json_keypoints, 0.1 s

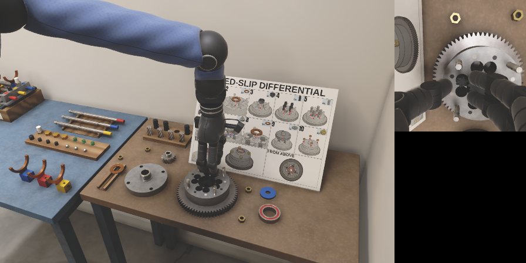R 585 -767 893, -1 -1 -100, -81 58 0, 20, tips 0 -22 176, 15 21 178, -15 21 178. Base. Camera -131 -587 1524, 81 -15 -57, -22 -97 -6
{"arm": {"points": [586.4, -766.2, 1012.6, 601.9, -779.1, 892.6, 569.0, -755.7, 892.6], "thumb": [0.0, -22.2, 176.3], "index": [15.2, 20.7, 177.7], "middle": [-15.2, 20.7, 178.3]}, "base": [0.0, 0.0, 0.000]}

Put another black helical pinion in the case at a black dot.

{"arm": {"points": [597.2, -757.3, 1047.9, 612.7, -770.1, 927.9, 579.6, -746.5, 928.0], "thumb": [0.0, -21.7, 176.3], "index": [15.2, 20.3, 177.7], "middle": [-15.2, 20.8, 178.3]}, "base": [0.1, 0.0, 0.001]}
